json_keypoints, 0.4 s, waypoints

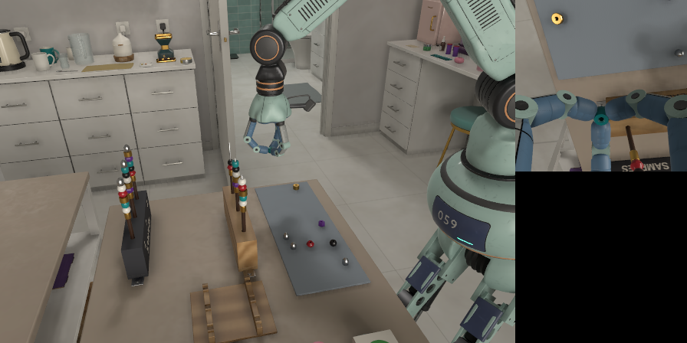R 395 -280 147, 0 -1 -100, 81 58 0, 9, tips 0 -13 131, 12 6 131, -11 6 131. Base. Camera 816 456 562, -41 -78 -48, -88 48 -3
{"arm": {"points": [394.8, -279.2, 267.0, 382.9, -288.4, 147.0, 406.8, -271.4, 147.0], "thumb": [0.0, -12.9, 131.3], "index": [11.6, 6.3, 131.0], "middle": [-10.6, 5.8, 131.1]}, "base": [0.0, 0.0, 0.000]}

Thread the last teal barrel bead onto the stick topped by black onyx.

{"arm": {"points": [475.5, -277.6, 328.2, 468.0, -284.6, 208.3, 482.6, -271.0, 208.2], "thumb": [0.0, -8.6, 128.4], "index": [5.0, 3.1, 126.4], "middle": [-4.8, 2.9, 127.7]}}
